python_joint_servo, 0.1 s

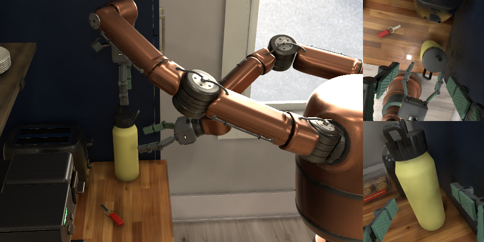R joints 113 1 -90 73 -149 50 -84, 608 397 155, 75 57 -34, 61 -80 0, 105. L joints 108 69 -78 43 -82 114 -139, 630 453 352, 0 0 -100, 68 -74 0, 95. Torso joints 391. Camera -467 1400 1122, 57 -63 -52, -74 -68 1
right.servo_j([1.971, 0.013, -1.575, 1.266, -2.598, 0.873, -1.468])
right.gripper.move(0.105)
left.servo_j([1.887, 1.209, -1.369, 0.757, -1.436, 1.991, -2.426])
left.gripper.move(0.095)
torso.move(0.391)

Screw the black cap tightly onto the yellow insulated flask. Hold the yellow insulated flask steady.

right.servo_j([2.000, 0.065, -1.562, 1.409, -2.597, 0.965, -1.421])
